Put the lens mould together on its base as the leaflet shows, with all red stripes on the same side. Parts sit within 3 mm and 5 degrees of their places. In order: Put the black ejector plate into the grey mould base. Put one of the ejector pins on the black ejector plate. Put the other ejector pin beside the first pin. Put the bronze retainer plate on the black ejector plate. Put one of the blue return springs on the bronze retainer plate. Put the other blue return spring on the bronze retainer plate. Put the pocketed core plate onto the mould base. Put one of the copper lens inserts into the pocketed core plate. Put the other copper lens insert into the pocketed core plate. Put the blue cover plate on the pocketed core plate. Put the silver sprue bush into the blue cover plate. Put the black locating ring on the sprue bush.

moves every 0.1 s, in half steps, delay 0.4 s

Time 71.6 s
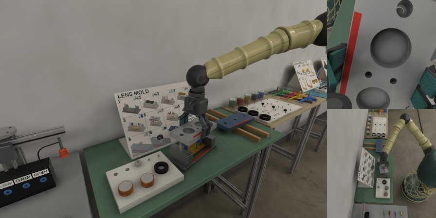C523 R530591399500600500431500572100e644493407

R500504500
R500504500
R501504498
R501504498
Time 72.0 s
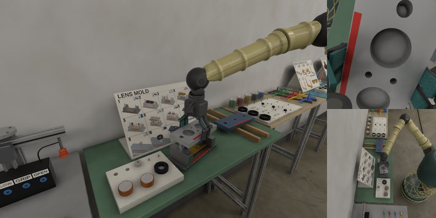C523 R530594399500600500431500572100e643494407

R500504500
R500502500
R500502500
R500504500
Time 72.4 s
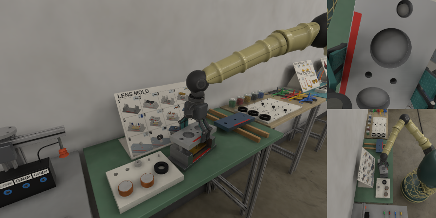C523 R530596399500600500431500572100e643494407

R500504500
R500504500
R500504500e498508505
R500504500
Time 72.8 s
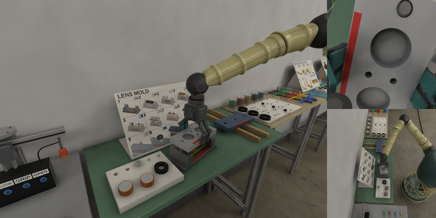C523 R530598399500600500431500572100e642495408

R500504500
R500504500
R500504500
hold
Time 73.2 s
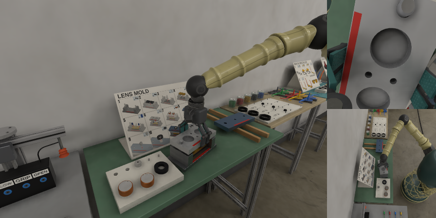C523 R530601399500600500431500572100e641496409

hold
R500494500
hold
hold
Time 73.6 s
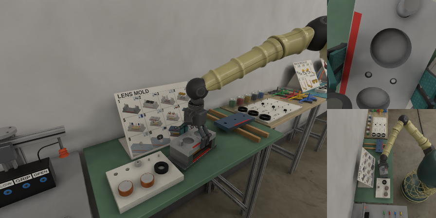C523 R530603399500600500431500572100e641497409

hold
R500500500500500500512
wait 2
R501500498
R501494498
R501480498
R499460497
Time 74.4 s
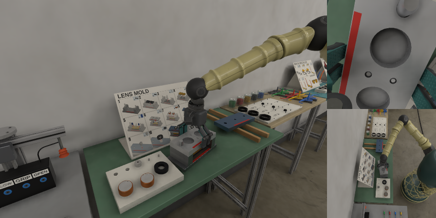C523 R530603399500600500431500572112e641497409

R495434496e513478486
R483428484500500500460e499476482
R457458455500500500460e460480478
R432490432501500498460e424484473
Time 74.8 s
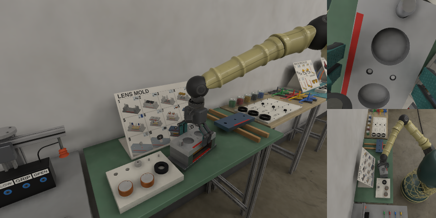C523 R530598399500600500431500572112e642495408

R421506421501500498470e410490471
R423510422e412494472
R426512425e413498470
R424514425e413500468
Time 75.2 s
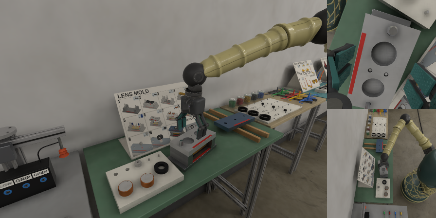C523 R522588390500600500431500572070e635490403

R422516424e415504464
R426516425e418508463
R430518427e420510464
R436520437e430512467
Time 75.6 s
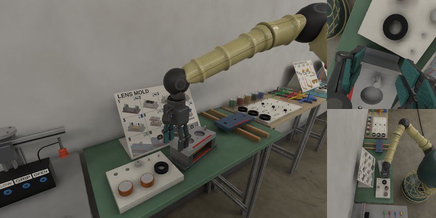C523 R505591374501600500431500572062e615490396

R447522446e440514471
R462522461
R478518479
R490514489
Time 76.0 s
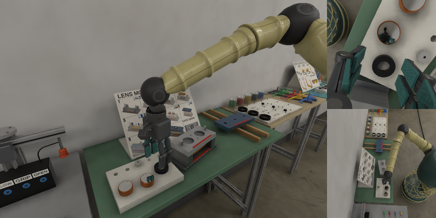C523 R489595358501600500431500572062e597492388

R495508496
hold
hold
hold
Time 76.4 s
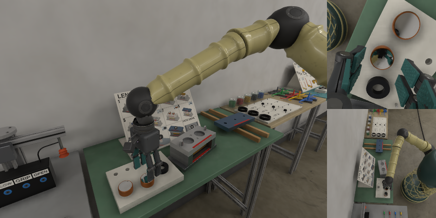C523 R484599352500600500431500572062e590494384

hold
R500510500
R498524499
R498532499
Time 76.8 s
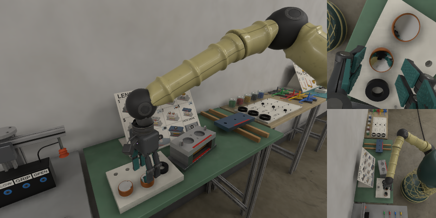C523 R483599352500600500431500572062e589494384

R500532500
R500524500
R500514500
R500506500
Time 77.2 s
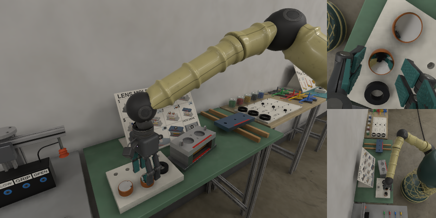C523 R483604352500600500431500572062e588496384

hold
hold
R500498500500500500473
hold
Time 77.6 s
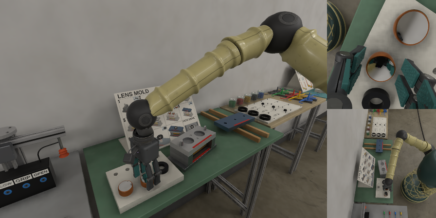C523 R483608352500600500431500572062e587497385

hold
hold
hold
hold
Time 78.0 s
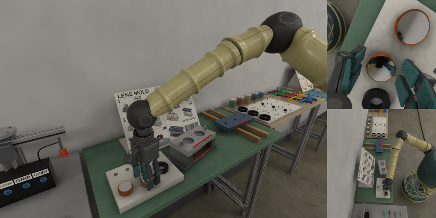C523 R483608352500600500431500572046e587497385

R500484500
R505466504e517490505
R519444517e538480513
R536430533e556472516
R551430547e572470525
R562440558e581474529
